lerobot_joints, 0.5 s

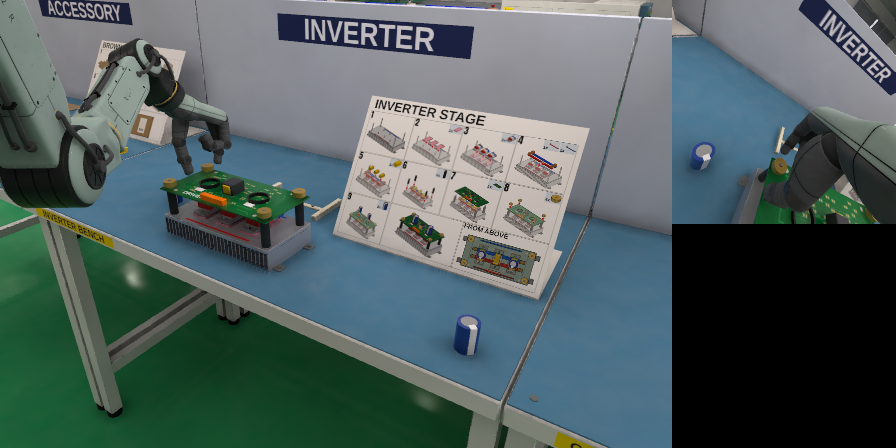R joints -34 12 95 -26 -77 41, 592 264 128, 4 -1 -100, 99 -12 5, 38, tips 21 13 148, 21 88 151, 8 53 89, -13 49 80. Torso joints 763. Base. Camera -119 -541 517, 74 49 -46, 55 -84 0
{"j1.pos": -34.5, "j2.pos": 12.0, "j3.pos": 95.2, "j4.pos": -25.7, "j5.pos": -76.8, "j6.pos": 40.7, "grip.pos": 33, "thumb_x.pos": 21.3, "thumb_y.pos": 13.4, "thumb_z.pos": 148.2, "index_x.pos": 20.8, "index_y.pos": 87.9, "index_z.pos": 151.3, "middle_x.pos": 8.1, "middle_y.pos": 52.6, "middle_z.pos": 89.1, "ring_x.pos": -13.4, "ring_y.pos": 48.7, "ring_z.pos": 79.8, "t1.pos": 763.2, "forward.pos": 0.0, "left.pos": 0.0, "turn_left.pos": 0.0}

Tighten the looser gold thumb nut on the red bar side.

{"j1.pos": -30.2, "j2.pos": 7.6, "j3.pos": 105.9, "j4.pos": -10.7, "j5.pos": -75.5, "j6.pos": 15.4, "grip.pos": 21, "thumb_x.pos": 18.9, "thumb_y.pos": 25.4, "thumb_z.pos": 148.3, "index_x.pos": 19.6, "index_y.pos": 85.9, "index_z.pos": 150.0, "middle_x.pos": 8.1, "middle_y.pos": 52.7, "middle_z.pos": 89.4, "ring_x.pos": -13.4, "ring_y.pos": 48.1, "ring_z.pos": 79.7, "t1.pos": 763.4, "forward.pos": 0.3, "left.pos": 0.0, "turn_left.pos": -0.1}
